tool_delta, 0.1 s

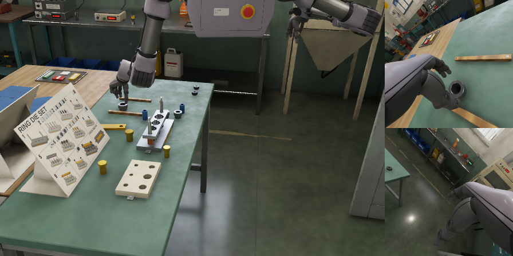R 506 493 1837, 0 100 0, -10 0 100, 96, tips 15 -12 123, 26 105 124, 5 106 125, -16 106 122, -40 102 103. L -348 803 1766, 0 100 0, 58 0 -82, 68, tips 15 -5 124, 24 -88 125, 5 -88 125, -11 -40 66, -27 -37 60. Base. Camera 869, 1 48 88, 100 -2 0

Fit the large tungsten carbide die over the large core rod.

L500501505500500500499t500498500i500501500m500501500r500500501l500500499 B500500500
